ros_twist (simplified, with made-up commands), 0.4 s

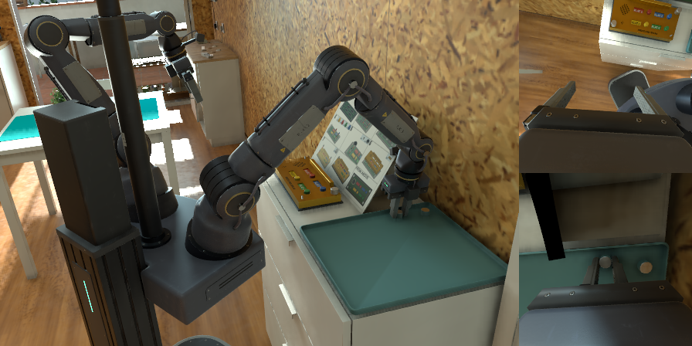R 490 -404 835, 11 17 -98, 83 -56 0, 22. L 336 211 1123, 27 -15 -95, -50 -86 0, 110. Base. Camera -556 -875 1493, 66 62 -43, 66 -75 -7

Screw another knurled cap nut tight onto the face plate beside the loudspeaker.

right_twist: {linear: {x: -0.003, y: 0.001, z: 0.045}, angular: {x: 0.00, y: 0.00, z: 0.00}}
right_gripper: {position: 0.000}
left_twist: {linear: {x: 0.000, y: 0.000, z: 0.000}, angular: {x: 0.00, y: 0.00, z: 0.00}}
left_gripper: {position: 0.110}
cmd_vel: {linear: {x: 0.000, y: 0.000}, angular: {z: 0.000}}
